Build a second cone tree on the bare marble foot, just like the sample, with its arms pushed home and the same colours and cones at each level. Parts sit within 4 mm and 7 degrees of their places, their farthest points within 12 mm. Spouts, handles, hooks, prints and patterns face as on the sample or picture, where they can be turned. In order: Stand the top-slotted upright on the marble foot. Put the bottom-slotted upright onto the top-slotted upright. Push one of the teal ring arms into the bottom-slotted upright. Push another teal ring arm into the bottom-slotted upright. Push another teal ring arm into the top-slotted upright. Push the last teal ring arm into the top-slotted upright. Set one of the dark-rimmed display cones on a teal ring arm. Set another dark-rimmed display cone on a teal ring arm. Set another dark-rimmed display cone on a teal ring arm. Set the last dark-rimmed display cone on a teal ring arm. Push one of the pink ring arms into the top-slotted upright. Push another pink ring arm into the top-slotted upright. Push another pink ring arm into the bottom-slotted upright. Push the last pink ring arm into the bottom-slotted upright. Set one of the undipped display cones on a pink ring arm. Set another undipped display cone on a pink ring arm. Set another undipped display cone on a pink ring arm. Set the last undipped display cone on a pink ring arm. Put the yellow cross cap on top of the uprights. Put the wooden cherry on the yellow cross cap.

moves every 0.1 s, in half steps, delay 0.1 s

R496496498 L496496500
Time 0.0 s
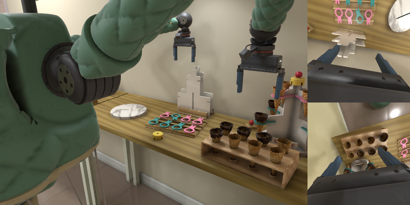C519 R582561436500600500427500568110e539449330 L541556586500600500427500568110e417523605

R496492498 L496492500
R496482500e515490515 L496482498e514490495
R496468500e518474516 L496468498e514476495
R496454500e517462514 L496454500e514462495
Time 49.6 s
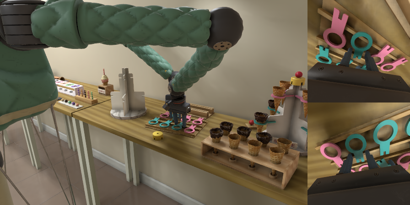C519 R529631533508599511422499562039e543505424 L524631556494597476598500479038e430501603

hold
L498496500500500500500
hold
hold
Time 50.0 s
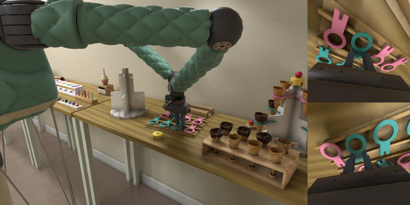C519 R529631533509599511422500562024e543505424 L524631556495597477598500479024e430501603

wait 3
R498486500 L496486500
R494474501 L496474500
R484460500500498500500 L493456509
R468450499500496500500 L486444523
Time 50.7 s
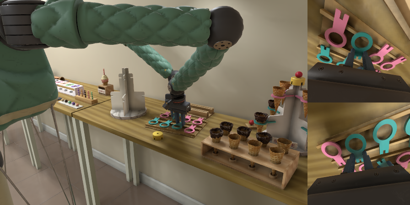C519 R529629533509599511422500562024e543504423 L524629556495597476598500479023e429499603

R438448502500490500500e501480510 L476434548500498500500
R410454505498486500500e501484528 L467432571
R386464505498482500500e500492540 L459434592500498500500
R372474504498478500500e500500544 L454440605500498500500
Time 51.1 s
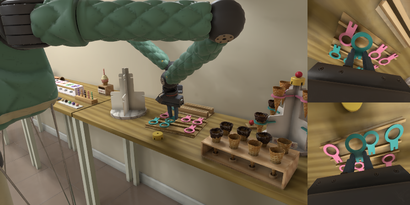C519 R517620533508599512418500557024e543499424 L520617565495597477598500480023e422489611

R366476509500476502500e499504552 L452440609
R369478515500476502500e496510567 L452444609500498500500
R378478528500478500500e494506585 L450444605e433508553
R384478545500478500500e490504603 L443448602500498500500e425518555
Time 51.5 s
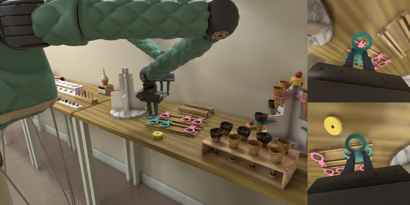C519 R491615535506599513410500543024e543498433 L510605588496597477598500481023e407481623

R390476567500478500500e483502618 L429458597500496500500
R395480576500478500500e477506621 L418468588
R397478580500478500500 L405474583500498500500
R405478575500480500500 L395480576
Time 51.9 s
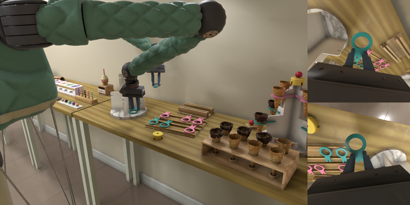C519 R468611548504599513404500528024e540498457 L497596609497597476599499483023e388478634

R424482562500484500500 L392486571500498502500e396532546
R444484546502486500500 L394486570
R466490527 L398496566500498502500
R485494511502496502500 L415504554500498500500
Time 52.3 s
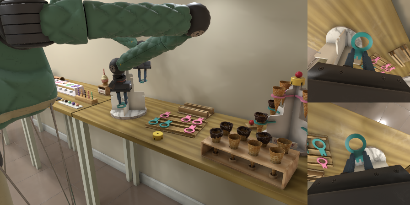C519 R451607561503599514401500515024e533498477 L474593625496597476599500485023e364479644

L437526538
L460544524e475560510
R502498496e497496506 L481554510e497568506
Re497498510 L492550505e512558503
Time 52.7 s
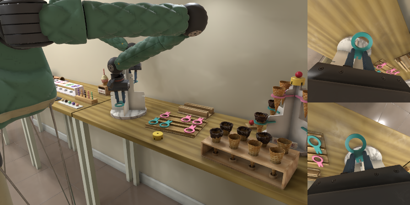C519 R449607563502599515401499514024e532499478 L460598634497597476599500485023e350483648

L500528500
L498514496
L499500494
hold
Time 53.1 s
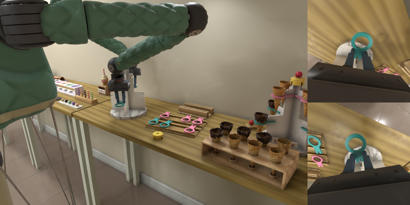C519 R449607563501599514401499514024e532498479 L459606635497597476599500486023e350490648

hold
hold
hold
hold
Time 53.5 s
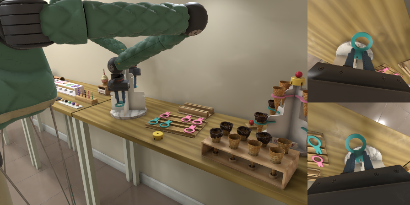C519 R449607563501599515401499514024e532498479 L459606635497597476599500485023e350490648

R500498496
R501498494 L502496496
hold
hold
hold
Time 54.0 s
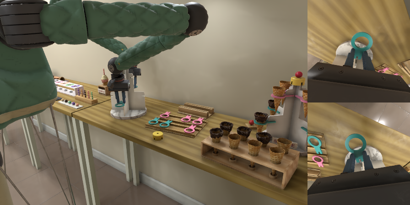C519 R449607563501599515401499514024e532498478 L460606635497597476599500485023e350490648

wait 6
L500496496
hold
hold
R500500502500500498500 L497500492
